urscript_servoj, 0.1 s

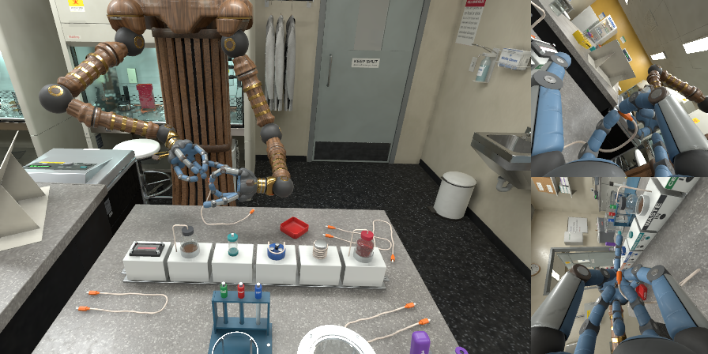R joints 27 71 -131 123 -31 -66 -32, 575 138 248, 74 62 -28, -59 38 -71, 30, tips 0 -25 179, 25 0 179, 0 25 179, -24 0 179. L joints 72 24 -71 78 119 -88 98, 620 183 230, 11 -99 10, 20 12 97, 6, tips 0 13 162, 116 0 177, 0 -13 162, -116 0 177. Torso joints 489. Base. Camera 1661 394 812, -88 0 -47, -1 100 2
servoj([0.4734, 1.2476, -2.2878, 2.1419, -0.5463, -1.1571, -0.5528]) # right
rq_move(216) # right
set_thumb([0.000, -0.025, 0.179]) # right
set_index([0.025, 0.000, 0.179]) # right
set_middle([0.000, 0.025, 0.179]) # right
set_ring([-0.024, 0.000, 0.179]) # right
servoj([1.2584, 0.4267, -1.2425, 1.3648, 2.0790, -1.5390, 1.7168]) # left
rq_move(247) # left
set_thumb([0.000, 0.013, 0.162]) # left
set_index([0.116, 0.000, 0.177]) # left
set_middle([0.000, -0.013, 0.162]) # left
set_ring([-0.116, 0.000, 0.177]) # left
set_torso([0.489])
set_base([0.000, 0.000, 0.0000])

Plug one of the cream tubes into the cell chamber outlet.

servoj([0.4414, 1.2329, -2.2635, 2.0989, -0.5392, -1.1358, -0.5470]) # right
rq_move(215) # right
set_thumb([0.000, -0.024, 0.178]) # right
servoj([1.2543, 0.4248, -1.2397, 1.3608, 2.0865, -1.5397, 1.7157]) # left
rq_move(255) # left
set_thumb([0.000, 0.005, 0.156]) # left
set_middle([0.000, -0.001, 0.153]) # left
set_ring([-0.115, 0.000, 0.177]) # left
set_base([0.000, 0.000, -0.0003])
